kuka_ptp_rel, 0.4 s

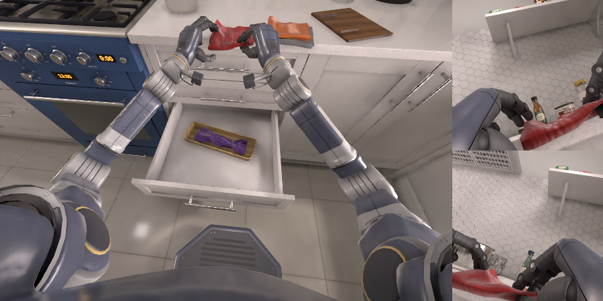R joints 25 54 -60 92 -10 -23 68, 657 9 444, 74 54 -41, 47 3 88, 0, tips 15 37 125, 25 50 125, 4 52 126, -10 43 56, -22 42 51. L joints 42 56 -67 89 -2 -11 67, 683 107 425, 77 -49 -41, -47 0 -88, 60, tips 15 -9 124, 24 -85 125, 6 -85 125, -10 -40 67, -22 -40 60. Torso joints 333. Base. Head 6 57. Camera 103 7 703, 54 5 -84, 10 -100 0

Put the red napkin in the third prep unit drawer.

R: PTP_REL {A1 0.09, A2 0.14, A3 -0.17, A4 0.01, A5 -0.14, A6 -0.04, A7 0.32}
L: PTP_REL {A1 -0.25, A2 -1.05, A3 0.74, A4 0.92, A5 -0.97, A6 -0.78, A7 -0.51}
L: GRIP(51.5)
L: SET_thumb({thumb_x 0.0, thumb_y -8.1, thumb_z 0.0})
L: SET_index({index_x 0.0, index_y 3.4, index_z 0.0})
L: SET_middle({middle_x 0.0, middle_y 4.3, middle_z 0.1})
L: SET_ring({ring_x 0.0, ring_y 0.0, ring_z -2.1})
L: SET_little({little_x 0.8, little_y 0.0, little_z -1.0})
